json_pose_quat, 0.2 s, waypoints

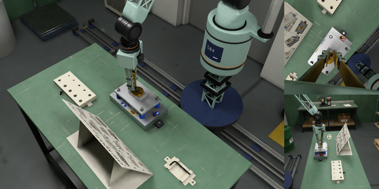R 767 -35 153, -1 0 -100, -87 -49 1, 18. Base. Camera 1390 741 1198, -44 -50 -75, -74 67 -1
{"arm": {"position": [0.767, -0.035, 0.153], "rotation": [0.004, 0.862, -0.507, -0.004], "gripper": 0.018}, "base": [0.000, 0.000, 0.000]}

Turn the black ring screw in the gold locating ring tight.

{"arm": {"position": [0.769, -0.032, 0.154], "rotation": [0.005, 0.927, -0.375, -0.003], "gripper": 0.017}}
